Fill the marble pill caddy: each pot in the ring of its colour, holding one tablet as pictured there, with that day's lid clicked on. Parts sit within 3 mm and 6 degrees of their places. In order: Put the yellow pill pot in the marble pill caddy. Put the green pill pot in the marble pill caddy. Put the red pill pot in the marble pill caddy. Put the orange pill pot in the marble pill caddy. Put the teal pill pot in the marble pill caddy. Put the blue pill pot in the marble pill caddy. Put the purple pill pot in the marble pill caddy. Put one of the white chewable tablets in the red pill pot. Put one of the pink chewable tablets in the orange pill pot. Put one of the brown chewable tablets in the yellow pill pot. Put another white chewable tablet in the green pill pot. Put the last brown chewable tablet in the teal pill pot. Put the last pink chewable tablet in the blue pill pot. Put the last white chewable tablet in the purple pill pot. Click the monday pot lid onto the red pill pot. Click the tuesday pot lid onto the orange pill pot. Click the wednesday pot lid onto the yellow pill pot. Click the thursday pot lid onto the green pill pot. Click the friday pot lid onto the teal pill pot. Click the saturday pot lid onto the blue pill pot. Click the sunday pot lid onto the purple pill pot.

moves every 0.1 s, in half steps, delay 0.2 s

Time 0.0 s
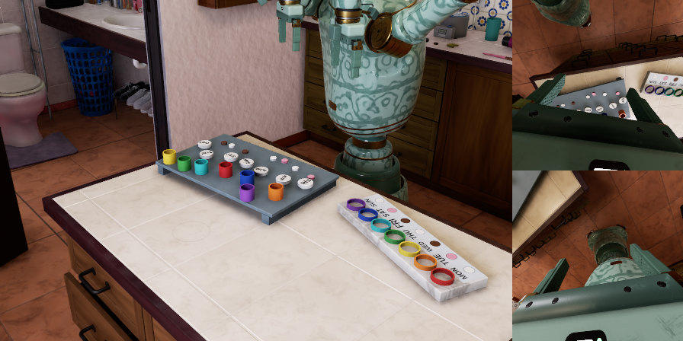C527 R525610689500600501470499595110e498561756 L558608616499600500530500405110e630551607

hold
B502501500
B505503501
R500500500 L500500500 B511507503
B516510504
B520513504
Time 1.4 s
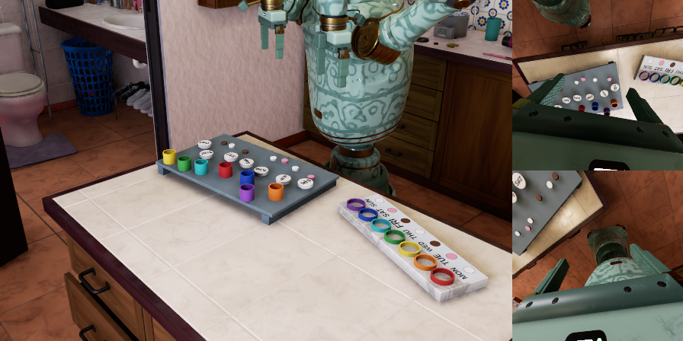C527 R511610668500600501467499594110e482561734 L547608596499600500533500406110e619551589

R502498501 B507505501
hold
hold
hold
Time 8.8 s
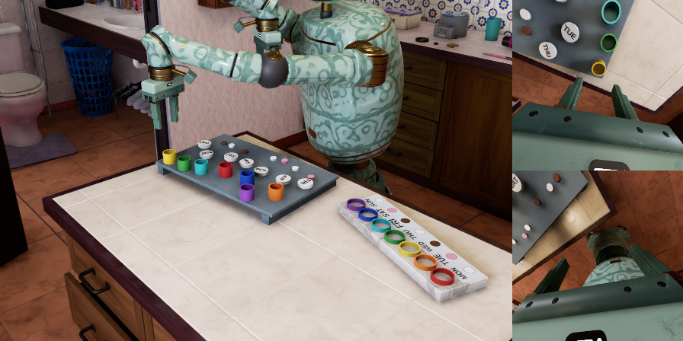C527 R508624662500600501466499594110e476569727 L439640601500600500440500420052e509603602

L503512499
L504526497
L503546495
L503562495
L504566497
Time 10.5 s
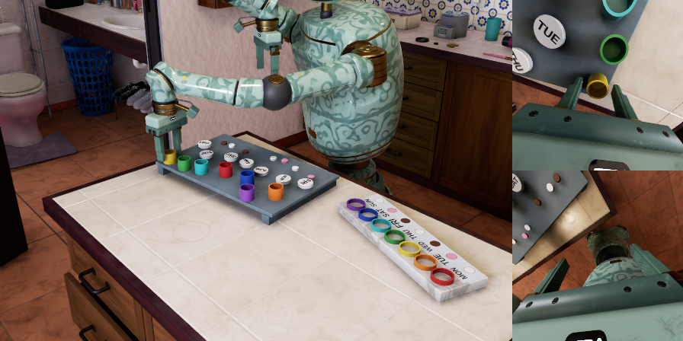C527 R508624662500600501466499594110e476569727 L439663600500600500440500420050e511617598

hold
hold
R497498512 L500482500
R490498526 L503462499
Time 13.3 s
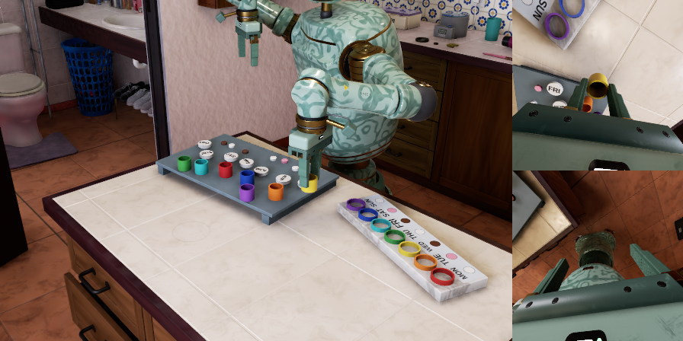C527 R493623697500600501466499594110e471573765 L532648529500600501440500420036e593611560

L587508433498500499500
L587508433
L587506433
L585506434
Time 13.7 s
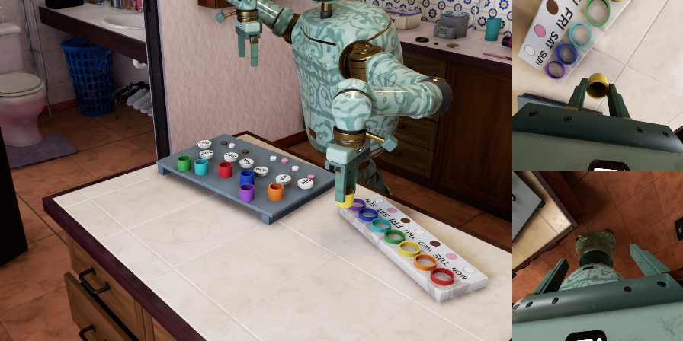C527 R493623697500600501466499594110e471573765 L550650515500600500440500420036e602609562

L584506436
L577506439
L564506449
L551504458
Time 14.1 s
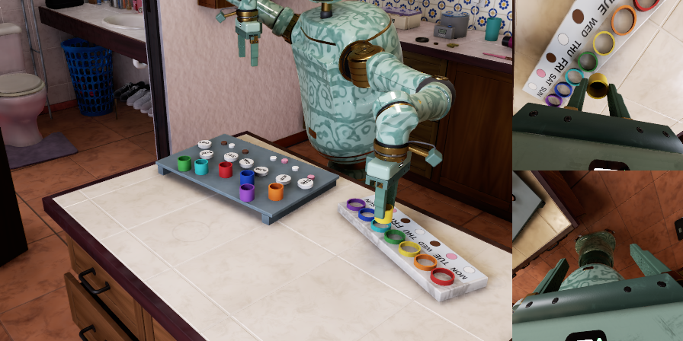C527 R493623697500600501466499594110e471573765 L569652501500600501440500420036e604608563

L534502470
L520500481
L509500491
L501498498498500499500
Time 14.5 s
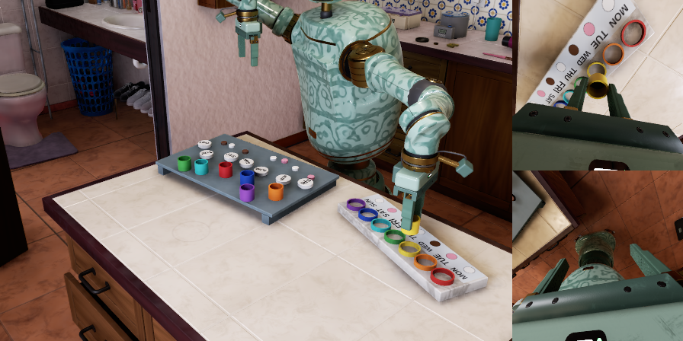C527 R493623697500600501466499594110e471573765 L579653493500600501440500420036e599609562

hold
hold
hold
hold
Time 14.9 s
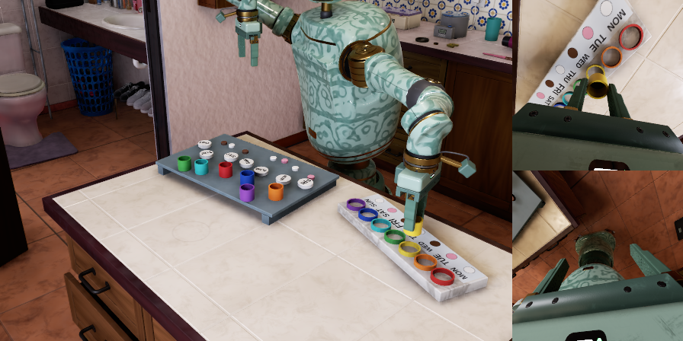C527 R493623697500600501466499594110e471573765 L579653493500600500440500420036e598609561

hold
L499500502
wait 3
L502510505
L503524508
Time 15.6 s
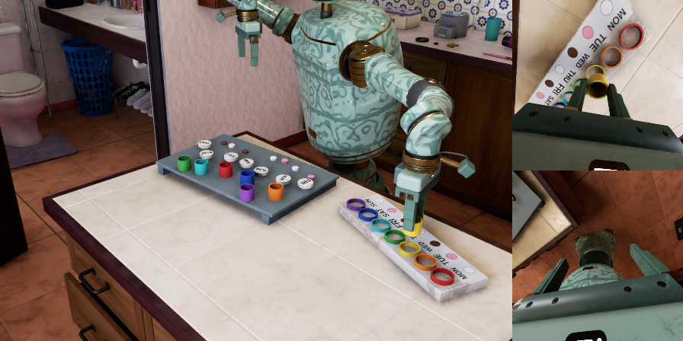C527 R493623697500600501466499594110e471573765 L579653493500600500440500420036e599609561

L506534507
L502540505
L501536503
L502530501
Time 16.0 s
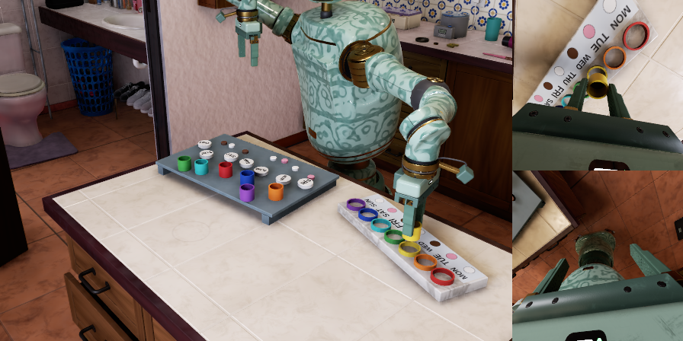C527 R493623697500600501466499594110e471573765 L579657494500600500440500420036e602609562

L502520501
L502512501
hold
L499500502
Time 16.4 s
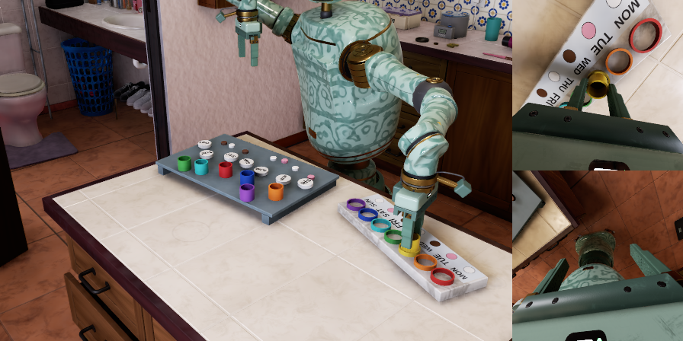C527 R493623697500600501466499594110e471573765 L579664494500600500440500420036e603609563

hold
L500500500
hold
hold
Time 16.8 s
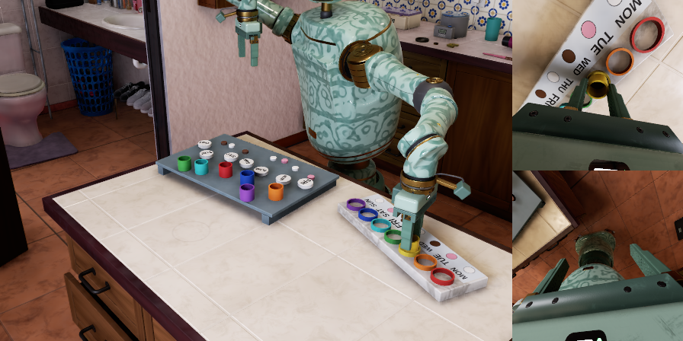C527 R493623697500600501466499594110e471573765 L579665494500600500440500420036e603609563

L500498500500500500510
hold
hold
hold
hold
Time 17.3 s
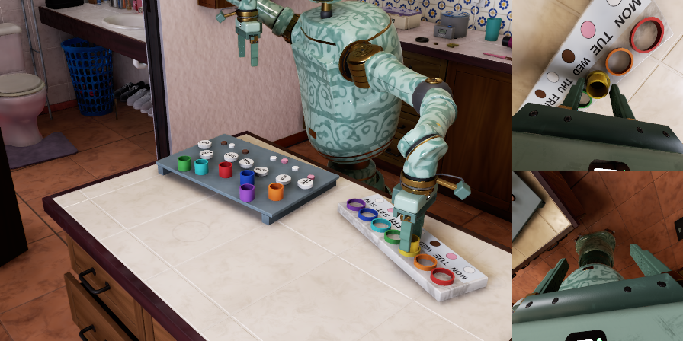C527 R493623697500600501466499594110e471573765 L579665494500600500440500420046e602610563

hold
L502482501
L498462504
L481446517
L457442535500500500507
L434458551
